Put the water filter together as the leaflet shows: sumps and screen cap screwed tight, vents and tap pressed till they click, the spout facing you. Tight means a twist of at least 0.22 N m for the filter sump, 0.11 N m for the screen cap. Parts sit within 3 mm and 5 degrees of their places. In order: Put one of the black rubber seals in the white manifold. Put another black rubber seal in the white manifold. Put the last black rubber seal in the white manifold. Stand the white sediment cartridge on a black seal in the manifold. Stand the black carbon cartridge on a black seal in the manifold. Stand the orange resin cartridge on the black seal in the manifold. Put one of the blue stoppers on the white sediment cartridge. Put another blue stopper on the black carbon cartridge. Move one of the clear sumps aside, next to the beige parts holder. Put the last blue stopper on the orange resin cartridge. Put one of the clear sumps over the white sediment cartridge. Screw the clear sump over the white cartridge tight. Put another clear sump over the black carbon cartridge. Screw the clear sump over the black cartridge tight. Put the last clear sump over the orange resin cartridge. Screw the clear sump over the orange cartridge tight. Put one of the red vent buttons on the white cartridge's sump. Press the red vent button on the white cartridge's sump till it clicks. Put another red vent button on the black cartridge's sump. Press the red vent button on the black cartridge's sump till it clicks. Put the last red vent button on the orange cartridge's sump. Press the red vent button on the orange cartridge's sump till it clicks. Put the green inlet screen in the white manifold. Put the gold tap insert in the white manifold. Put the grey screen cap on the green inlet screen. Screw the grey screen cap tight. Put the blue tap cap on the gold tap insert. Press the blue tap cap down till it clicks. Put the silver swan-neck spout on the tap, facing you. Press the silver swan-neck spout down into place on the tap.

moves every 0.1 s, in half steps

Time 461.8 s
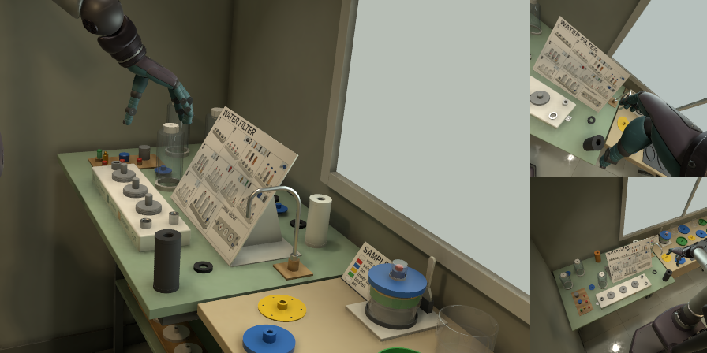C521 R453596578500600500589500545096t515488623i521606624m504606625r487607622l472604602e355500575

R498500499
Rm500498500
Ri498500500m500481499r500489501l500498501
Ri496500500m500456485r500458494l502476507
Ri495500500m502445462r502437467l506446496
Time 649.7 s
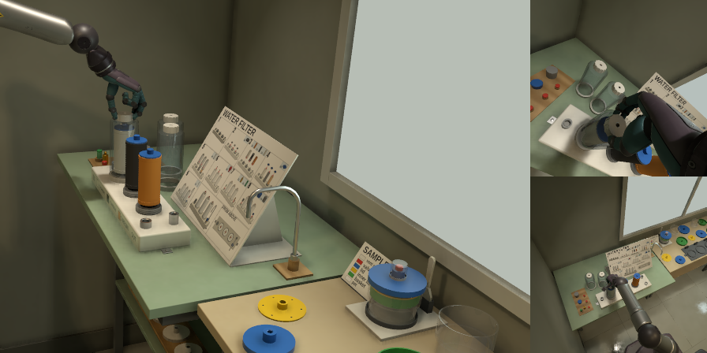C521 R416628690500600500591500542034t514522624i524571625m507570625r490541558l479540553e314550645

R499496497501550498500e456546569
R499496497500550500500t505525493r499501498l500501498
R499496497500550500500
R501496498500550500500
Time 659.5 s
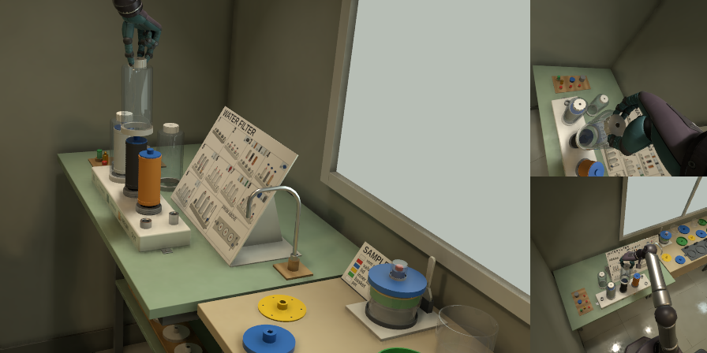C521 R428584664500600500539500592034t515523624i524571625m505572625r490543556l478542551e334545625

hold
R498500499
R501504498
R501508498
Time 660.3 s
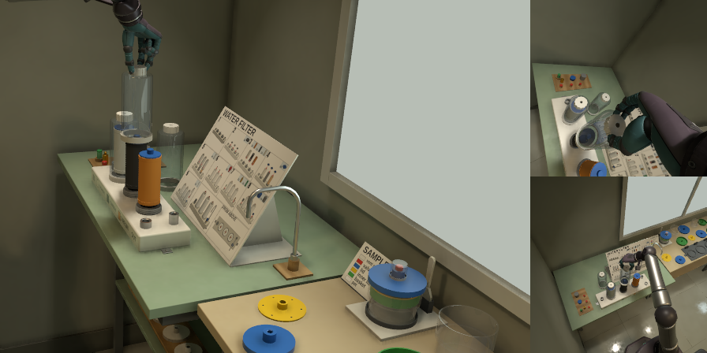C521 R428589664500600500539500592034t515523624i524571625m505572625r490543556l478542551e334545625

R499574497
R499586497
R497590496e503506513
R497590496
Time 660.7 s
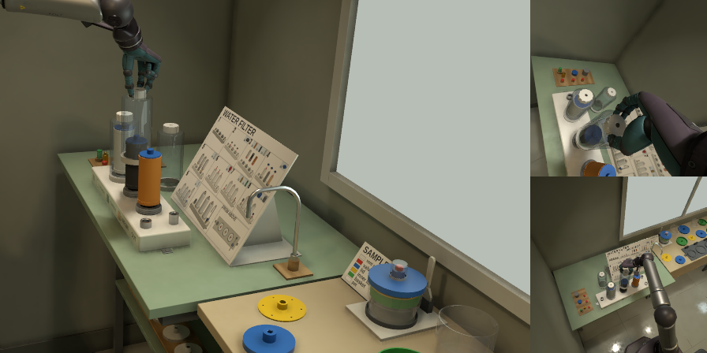C521 R428605664499600500539500592034t515523624i524571625m505572625r490543556l478542551e334545626

R499586497
R499576497
R499564497
R497548496
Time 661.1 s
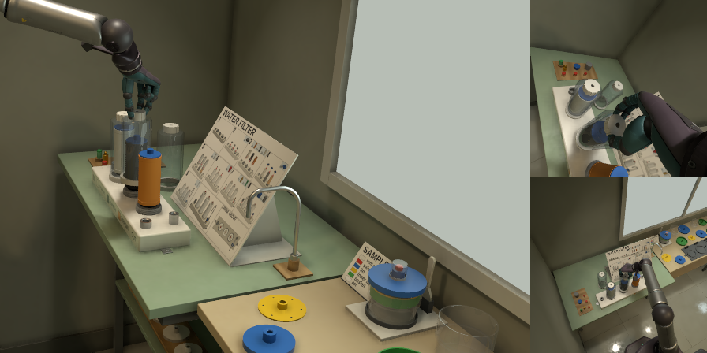C521 R428618664499600500539500592034t515523624i524571625m505572625r490543556l478542551e336546628

R497534496
R499524497t501524494i497487497m501489497
R498516499
R498512499
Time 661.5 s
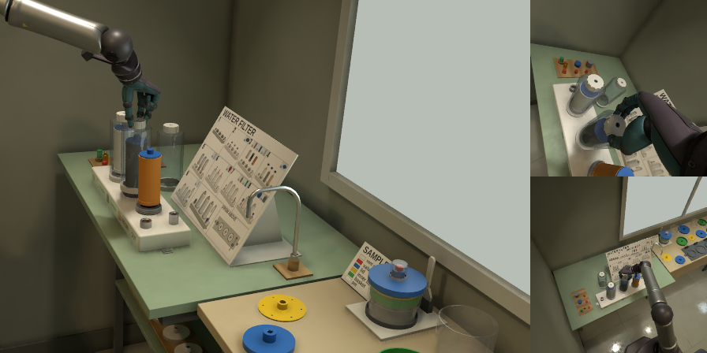C521 R428624664499600500539500592034t515523624i523571625m506572625r490543556l478542551e337547628

R499508497
hold
hold
hold
R499500497500546500500
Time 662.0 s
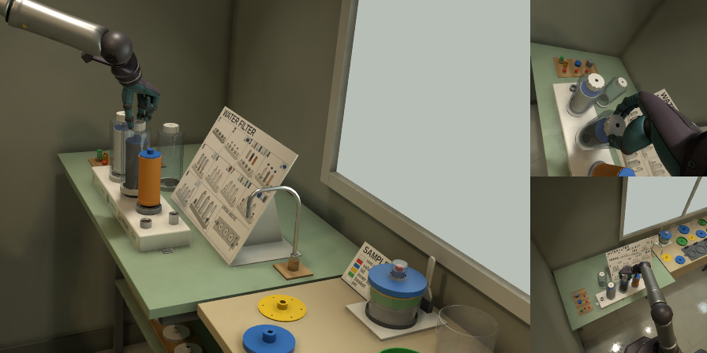C521 R428625664500600500539500592034t515523624i523571625m506572625r490543556l478542551e337547629

R499500497500590500500e432486515
R499502497500616500500
R501502498500618500500
R503504499498616499500e424532600
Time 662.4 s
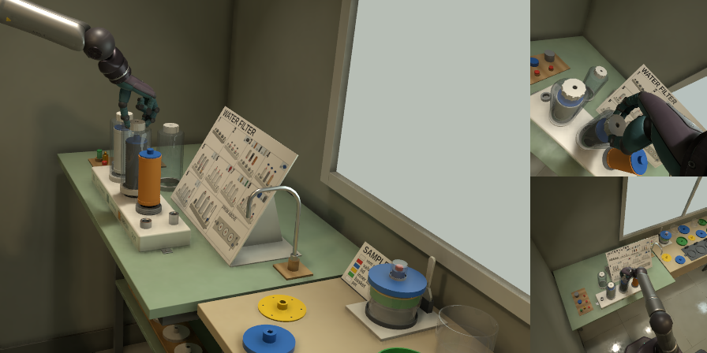C521 R428625664499600501584501555034t514523624i523571625m506572625r490543556l478542551e325545633

R503504499498618499500
R501502498497622496500e434608677
R501502498497628496500
R501500498496632498500t503525493m500489496
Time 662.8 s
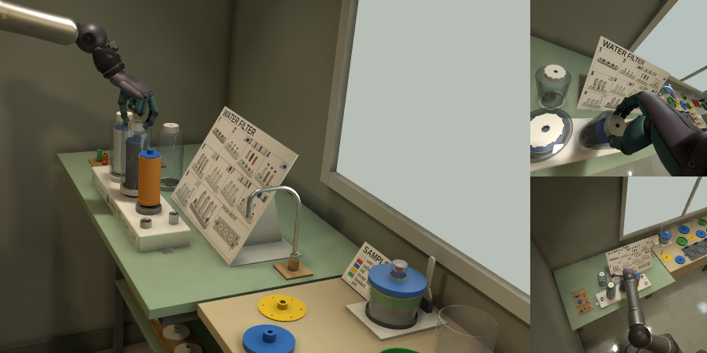C521 R428625665500600501599501486034t514522625i523571625m506572625r490543556l478542551e314560659

R501502498498636499500
R501502498498636499500
R499502497499636502500e600618560
R499504497499616502500t503514497i499493499m500493498
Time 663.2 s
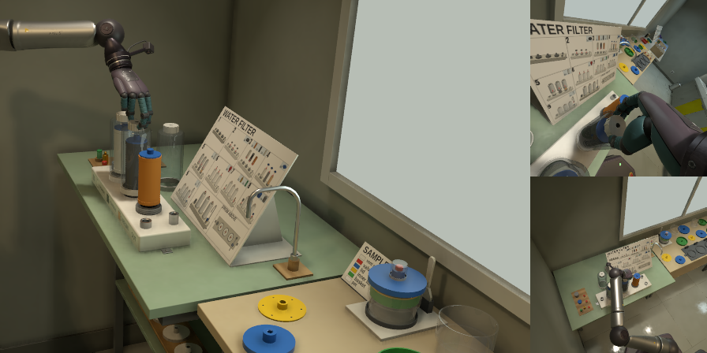C521 R429625665501600501558500419034t513523624i523570625m506572625r490543556l478542551e322583677

R499504497499572502500t501501500i500499500m500499500
R497504496499510502500t501498500i500502500m500501500
R497502496500442504500t501496500i500504500m500503500
R497502496501392503500t502490500i500509500m500509500r500499502l500499501
